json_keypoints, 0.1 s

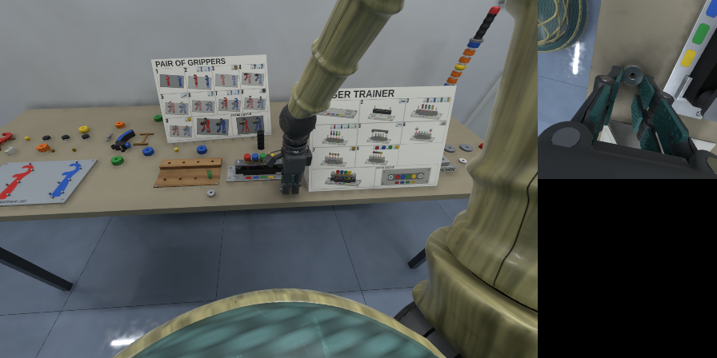R 536 -220 21, 1 0 -100, 97 -24 1, 24. Base. Head -17 46. Camera 127 -24 512, 67 -20 -72, -29 -96 0
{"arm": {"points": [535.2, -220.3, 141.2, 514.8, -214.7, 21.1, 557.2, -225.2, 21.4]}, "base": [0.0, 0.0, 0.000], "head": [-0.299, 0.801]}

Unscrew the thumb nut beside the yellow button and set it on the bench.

{"arm": {"points": [535.3, -220.6, 141.0, 509.5, -213.6, 20.9, 562.7, -226.8, 21.2]}, "base": [0.0, 0.1, 0.000]}
